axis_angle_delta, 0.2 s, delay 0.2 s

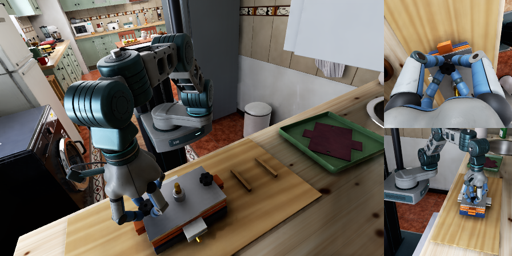R 518 -208 111, 1 0 -100, -49 87 -1, 24, tips 0 -24 156, 25 0 156, 0 20 156, -24 0 157. Base. Camera 798 -184 484, -76 31 -58, 45 89 -11

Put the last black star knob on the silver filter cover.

position: -0.2 0.1 -0.2; rotation: 0.59 0.56 -0.58 0.5; gripper: 0.9; thumb: 0.0 2.2 -1.2; index: -3.4 -0.2 -2.1; middle: -0.2 -3.1 -2.1; ring: 3.7 -0.2 -2.3
base: 0.0 0.0 0.0
